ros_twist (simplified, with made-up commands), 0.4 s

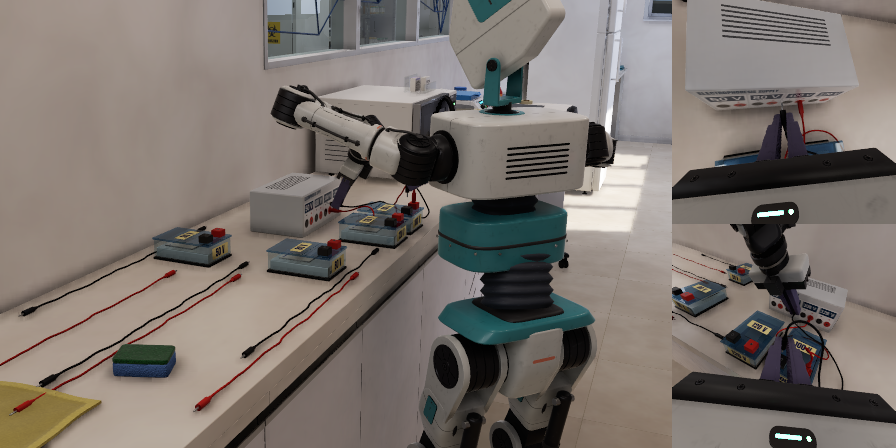R 422 17 1055, 38 77 -50, 89 -45 0, 10. L 537 182 996, 52 10 -85, 63 -71 31, 10. Base. Camera -1421 1137 1538, 87 -42 -27, -43 -90 1

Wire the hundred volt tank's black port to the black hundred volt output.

right_twist: {linear: {x: 0.001, y: -0.005, z: -0.081}, angular: {x: 0.01, y: -0.02, z: 0.00}}
right_gripper: {position: 0.000}
left_twist: {linear: {x: 0.031, y: -0.028, z: -0.063}, angular: {x: -0.14, y: 0.14, z: -0.05}}
left_gripper: {position: 0.000}
cmd_vel: {linear: {x: 0.000, y: 0.000}, angular: {z: 0.000}}
